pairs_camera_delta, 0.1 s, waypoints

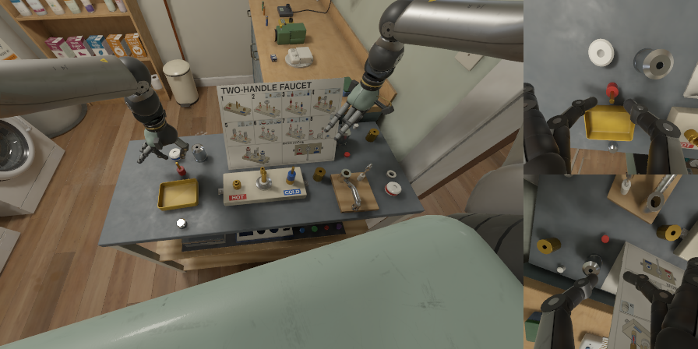R 312 -179 711, 0 53 85, -81 50 -31, 36, tips 0 -28 144, 23 103 129, 0 26 147, -23 100 131. L -309 -66 714, -4 52 85, 99 -7 9, 39, tips 0 29 145, 23 -103 129, 0 -28 147, -23 -103 129. Base. Head -16 58. Camera 670, 0 -53 -85

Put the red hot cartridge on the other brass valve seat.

R: position x=+1 y=+1 z=+0 rotation rx=+0.2 ry=+0.3 rz=-0.1 grip=+1 thumb thumb_x=+0 thumb_y=+0 thumb_z=+0 index index_x=+0 index_y=+0 index_z=+0 middle middle_x=+0 middle_y=-1 middle_z=+0 ring ring_x=+0 ring_y=+3 ring_z=-3 | L: position x=+0 y=+1 z=+2 rotation rx=-0.3 ry=-0.2 rz=-0.6 grip=-1 thumb thumb_x=+0 thumb_y=+0 thumb_z=+1 index index_x=+0 index_y=+0 index_z=+1 middle middle_x=+0 middle_y=+0 middle_z=+0 ring ring_x=+0 ring_y=+0 ring_z=+1 | base forward=+0 left=+0 turn_left=+0.0 | head pan=+0.1 tilt=-0.1
